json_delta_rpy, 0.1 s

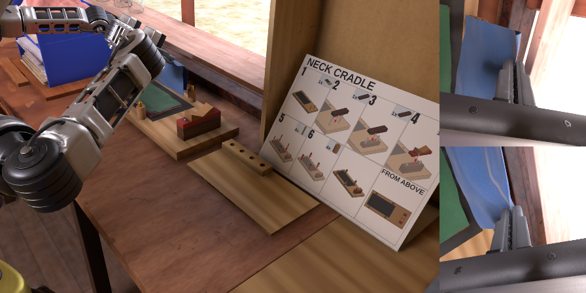R 687 10 1070, 81 -14 -57, 53 -22 82, 2. L 753 152 1070, 81 -14 -56, 53 -22 82, 2. Base. Camera -232 -684 1517, 73 41 -56, 49 -87 1

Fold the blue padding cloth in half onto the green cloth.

{"right": {"position": {"x": 0.0, "y": -0.1, "z": -4.8}, "rotation": {"roll": -0.2, "pitch": -0.6, "yaw": 0.1}, "grip": 0.04}, "left": {"position": {"x": -0.2, "y": 0.5, "z": -3.9}, "grip": 0.04}}
